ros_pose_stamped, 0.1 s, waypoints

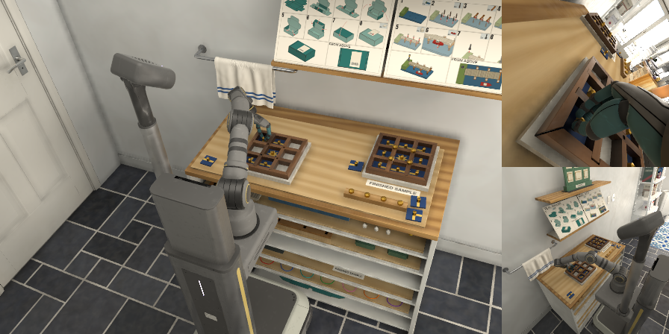R 538 118 51, -6 -1 -100, -8 -100 1, 8, tips 13 29 104, 18 47 105, 3 51 105. Base. Camera -837 -626 1341, 63 38 -68, 43 -90 -11
pose: {position: {x: 0.5384, y: 0.1176, z: 0.0510}, orientation: {x: 0.999, y: -0.040, z: -0.030, w: 0.006}}
gripper: {position: 0.0076}
thumb: {thumb_x: 0.0132, thumb_y: 0.0290, thumb_z: 0.1044}
index: {index_x: 0.0179, index_y: 0.0470, index_z: 0.1045}
middle: {middle_x: 0.0030, middle_y: 0.0514, middle_z: 0.1055}
base: {forward: 0.0000, left: 0.0000, turn_left: 0.000}

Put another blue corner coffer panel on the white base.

pose: {position: {x: 0.5379, y: 0.1170, z: 0.0668}, orientation: {x: 0.999, y: -0.039, z: -0.035, w: 0.005}}
gripper: {position: 0.0105}
thumb: {thumb_x: 0.0132, thumb_y: 0.0274, thumb_z: 0.1044}
index: {index_x: 0.0179, index_y: 0.0496, index_z: 0.1046}
middle: {middle_x: 0.0030, middle_y: 0.0529, middle_z: 0.1055}
base: {forward: 0.0000, left: 0.0007, turn_left: 0.000}
